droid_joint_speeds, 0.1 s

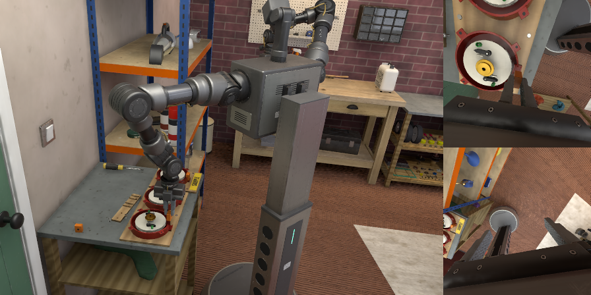R joints -29 137 39 127 -64 31 162, 411 -343 452, 0 0 -100, 0 -100 0, 110. L joints 25 98 -110 133 -6 -36 45, 72 482 97, 0 0 -100, -72 -70 0, 15. Torso joints 921. Base. Camera -910 1109 949, 67 -60 -44, -63 -77 7

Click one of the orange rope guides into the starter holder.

[0.00, 0.00, 0.00, 0.00, 0.00, 0.00, 0.00, 0.00, -0.02, -0.09, -0.03, -0.08, 0.06, 0.00, -0.01, 0.95, 0.000, 0.000, 0.000, 0.00]
